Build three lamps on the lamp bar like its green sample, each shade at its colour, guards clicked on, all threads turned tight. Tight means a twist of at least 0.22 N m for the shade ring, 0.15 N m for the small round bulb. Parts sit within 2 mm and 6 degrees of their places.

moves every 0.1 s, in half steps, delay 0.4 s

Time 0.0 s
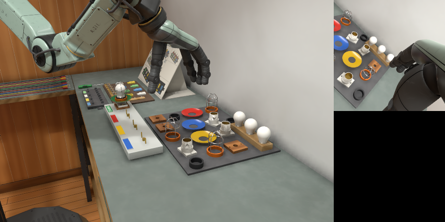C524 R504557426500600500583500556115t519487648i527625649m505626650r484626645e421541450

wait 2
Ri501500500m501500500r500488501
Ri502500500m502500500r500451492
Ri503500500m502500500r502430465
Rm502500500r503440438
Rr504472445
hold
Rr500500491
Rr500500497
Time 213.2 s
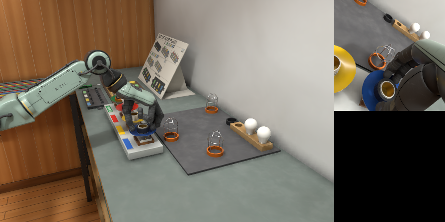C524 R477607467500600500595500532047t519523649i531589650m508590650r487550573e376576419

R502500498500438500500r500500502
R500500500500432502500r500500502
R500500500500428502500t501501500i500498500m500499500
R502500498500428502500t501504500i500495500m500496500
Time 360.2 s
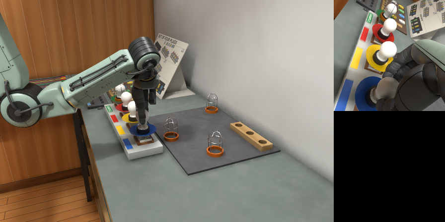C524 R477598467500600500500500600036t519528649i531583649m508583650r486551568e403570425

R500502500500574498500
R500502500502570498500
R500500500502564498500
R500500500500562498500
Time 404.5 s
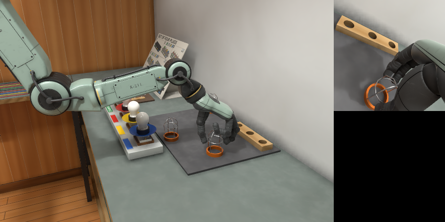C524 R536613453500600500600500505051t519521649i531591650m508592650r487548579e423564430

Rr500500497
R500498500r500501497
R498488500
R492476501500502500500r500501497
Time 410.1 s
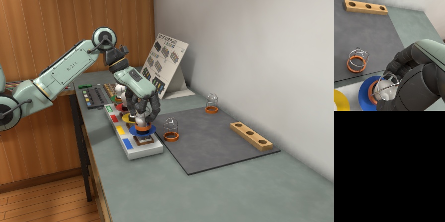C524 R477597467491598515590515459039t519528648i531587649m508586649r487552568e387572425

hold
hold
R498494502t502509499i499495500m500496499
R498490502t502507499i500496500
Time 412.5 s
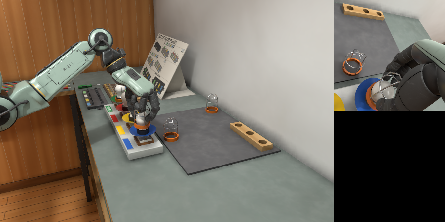C524 R477596466497600508591506460035t520529648i530584650m508582649r487551568e385572423

R500512500r500499506
R500510500t500504500i500499500
R500508500t500505500i500498500m500499500
Rt500505500r500500499
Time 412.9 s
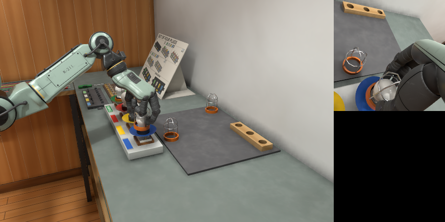C524 R477600466497600508591506460041t519525649i530585650m508584650r487549574e384572423

Rr500500498
Rt500503500
hold
R500498500t500502500r500500501
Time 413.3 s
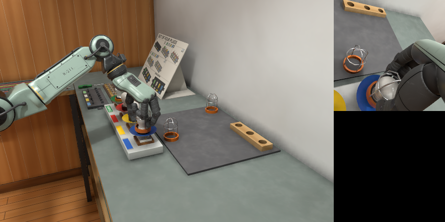C524 R477601466497600508591506460038t519527649i530584650m508584650r487549576e384572422

R500494500
R502490500t500501499i500499500r500500502
R502488500
R500490500m500501500
Ri500499500
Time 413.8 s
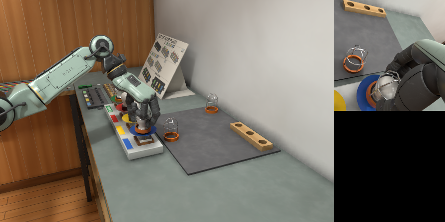C524 R477601466497600508591506460038t519527649i531584650m508584650r487549575e384572422

R500496500t501502500r500499501
hold
hold
R500502500496500498500
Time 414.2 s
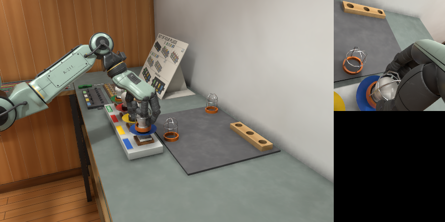C524 R477599466497600508591506460040t519526649i531585650m508584650r487549577e384572423

R498504500486500495500
R498506502484498495500
R500508502
R500510498498500500500
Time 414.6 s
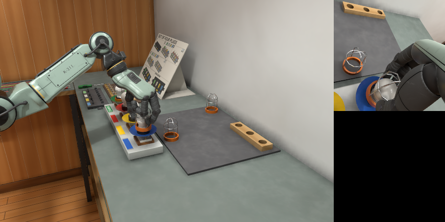C524 R477599466497600508591506460040t519526649i531585650m508585650r487548578e384572423

R500510498
R500508498
R500508500t500502500
R500508500
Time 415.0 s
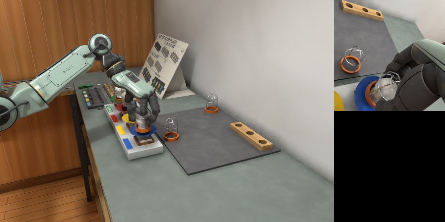C524 R477600466500600500592500461040t520526649i531585650m508585650r487548578e384572423

R500508500
R500508500
hold
Rt500501500m500499500
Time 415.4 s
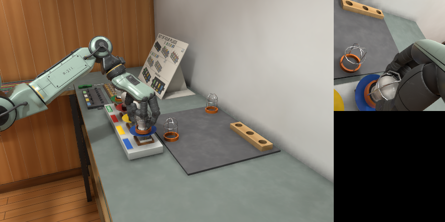C524 R477602465500600500592500460039t520526649i531584650m508585650r487548578e384572423

hold
hold
Ri500501500m500501500
Rt500497500i500504500m500504500r500500501
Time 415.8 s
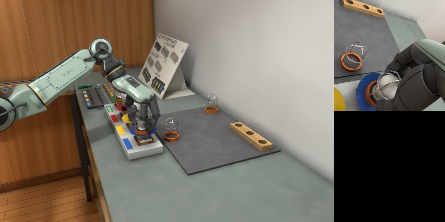C524 R477603465500600500592500460038t520527649i531584650m508584650r487548578e384572422

Rt500493500i500508500m500508500r500500502
Rt500491500i500509500m500509500
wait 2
Rt500499500
hold
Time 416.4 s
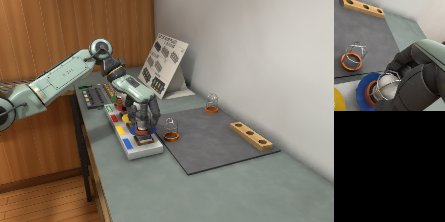C524 R477603465500600500592500460048t520523649i531590650m508590650r487548579e384572422

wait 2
R500498500
R500496500
R500488500
R500480500
R504464498
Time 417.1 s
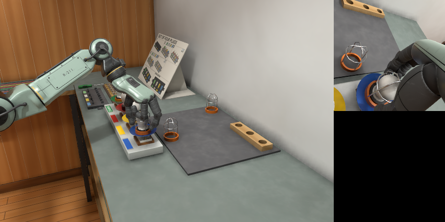C524 R477603465500600500592500460057t520518649i531594650m508594650r487548580e384572422

R510442497
R518436495
R529452492
R533470490
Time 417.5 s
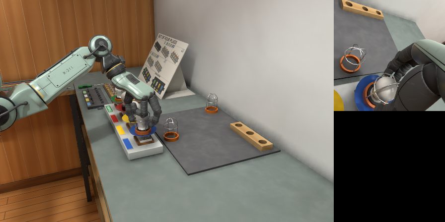C524 R478597465500600500592500460057t520518649i531594650m508594650r487548580e385572423

R533484492
R524496494
R512506497
R504512498
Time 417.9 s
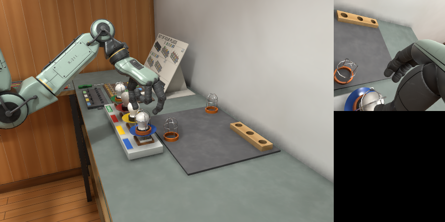C524 R483588464500600500592500460057t520518649i531594650m508594650r487548580e392571428

R500516500
R500518500
R500524500
R500528500
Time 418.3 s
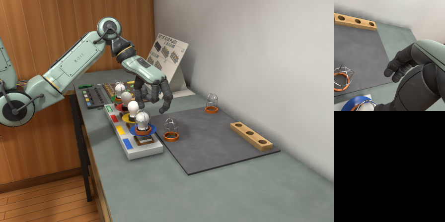C524 R486588463500600500592501460058t520518649i531594650m508594650r487548580e394571429

R500530498t500502500
R500532498
hold
R498524500t500503501
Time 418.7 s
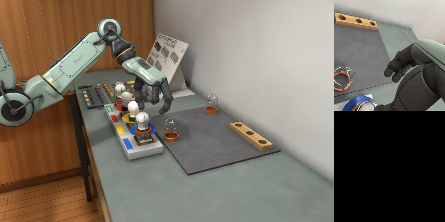C524 R486588463499600502592502461058t519517648i531594650m508594650r487548580e394571429

R498516500
R500504498t500503501
R498490498
R498486500
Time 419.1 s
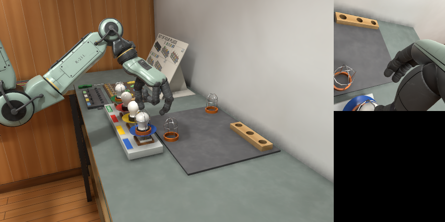C524 R486589463497600503592503461058t519517648i531594650m508594650r487548580e395571429

Rt500500499
R500496500t500499500
Rt500498500
hold
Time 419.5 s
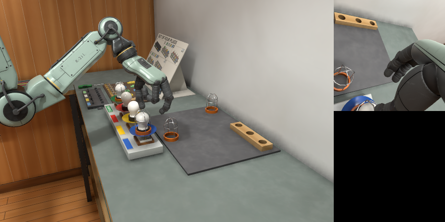C524 R486587463499600501592501460056t519520649i531594650m508594650r487548580e395571430

R504500506t500496500i500503500m500503500
R513496515t500495500i500504500m500504500
R530498534i500504500
R552508559
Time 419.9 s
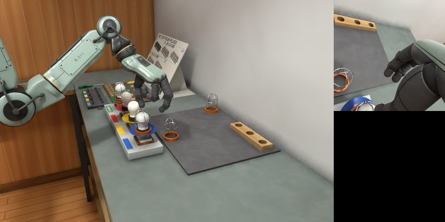C524 R487586463500600500592500460057t519518649i531594650m508594650r487548580e395571430

R562528570
R556550564
R537558544
R519554521
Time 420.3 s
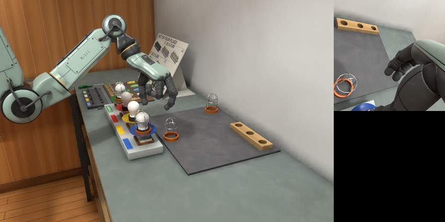C524 R493587470500600500592500460065t519514649i531598650m508598650r487548580e402570435

R506538504
R500518500
hold
hold
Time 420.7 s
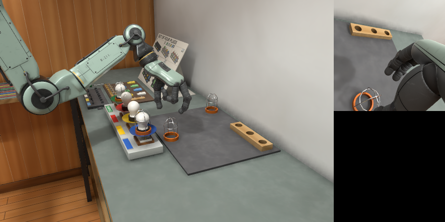C524 R502598480499600499592501460066t519514649i531598650m508598650r487548580e407568440

hold
R496502498500492500500
R492506497500488500500
R492514497500490498500
R496524498500492498500
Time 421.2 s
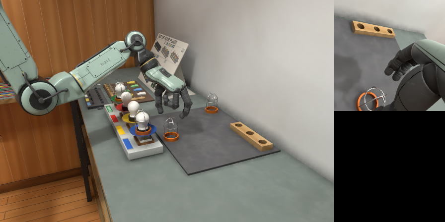C524 R502600481500600500592500460066t519514649i531598650m508598650r487548580e407568439

R498534500500496500500
R500540500
R500538500
R500532500t500502500i500498500m500498500
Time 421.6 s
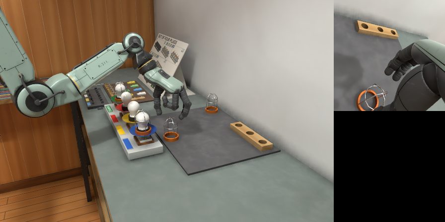C524 R501603480500600500594500467066t519514649i531598650m508598650r487548580e403569437

R500522500t500506500i500495500m500495500
R500512500t500509500i500492500m500491500
Rt500511500i500490500m500489500
R500502500t500504500i500495500m500495500
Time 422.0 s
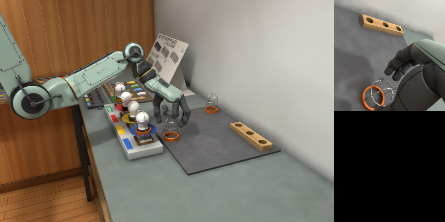C524 R501612480500600500595500468065t519514649i531598650m508598650r487548580e402569436

Rt500498500m500500499
Rt501504499i500498500m500498499r500500499
Rt501510498i499496499m500495498r500500497
Rt501514498i499495499m500493499r500500496
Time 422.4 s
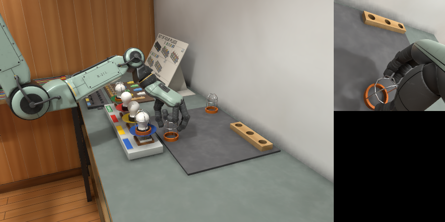C524 R501613480500600500595500468050t519521649i531590650m508590650r487548580e402569436

Ri499494499
Rt501513498i500493499m500493499r500500496
R500498498
R500486500t500513498r500500497
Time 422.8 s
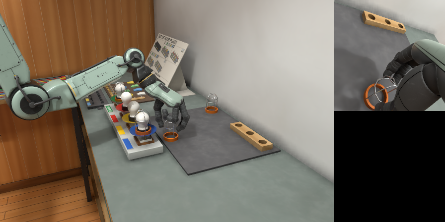C524 R501613480500600500595500468048t520522649i531589650m508589650r487548576e402569436

R500470500i499494499r500501497
R500448500
R500428500r500501497
R498406502
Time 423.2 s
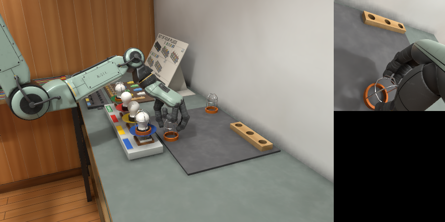C524 R501611480500600500595500468048t520522649i531589650m508589650r487548573e402569436

R492394503t501513498m500493498r500501498
R471406510500502502500
R449428521r500502498
R420452531498502502500
